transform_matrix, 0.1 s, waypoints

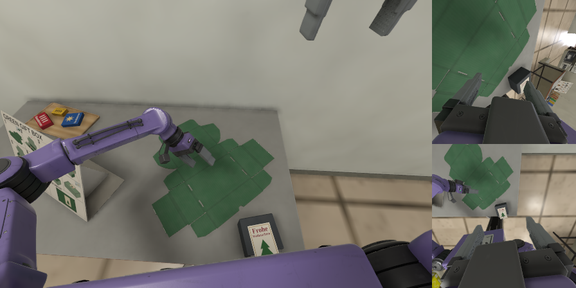R 365 -214 622, 0 0 -100, 0 -100 0, 94. L 445 7 164, -30 -56 -77, -35 -69 64, 94. Base. Head -7 54. Camera 122 -8 720, 58 -7 -81, -12 -99 0
right matrix: 1.000 0.001 0.002 0.365 0.001 -1.000 -0.001 -0.214 0.002 0.001 -1.000 0.622; gripper: 0.094
left matrix: 0.887 -0.351 -0.299 0.445 -0.461 -0.688 -0.560 0.007 -0.009 0.635 -0.772 0.164; gripper: 0.094
base: 0.000 0.000 0.000
head: -0.120 0.949

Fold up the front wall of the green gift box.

right matrix: 1.000 0.001 0.001 0.366 0.001 -1.000 -0.001 -0.214 0.001 0.001 -1.000 0.622
left matrix: 0.674 -0.721 -0.162 0.483 -0.735 -0.634 -0.239 0.034 0.070 0.280 -0.957 0.129
head: -0.120 0.948
